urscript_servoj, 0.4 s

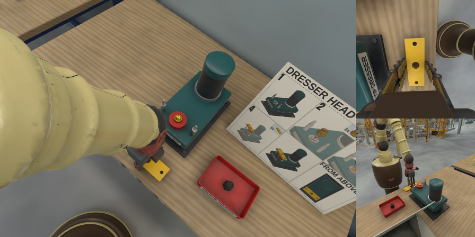R joints -17 14 40 98 0 27 94, 505 143 882, 1 0 -100, -97 -22 -1, 51. Torso joints 262. Camera 424 10 1514, 36 27 -89, 79 -60 13
servoj([-0.2900, 0.2443, 0.6954, 1.7146, 0.0023, 0.4765, 1.6338])
rq_move(156)
set_torso([0.262])

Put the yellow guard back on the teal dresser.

servoj([-0.2908, 0.2290, 0.6874, 1.7213, 0.0026, 0.4933, 1.6343])
rq_move(176)
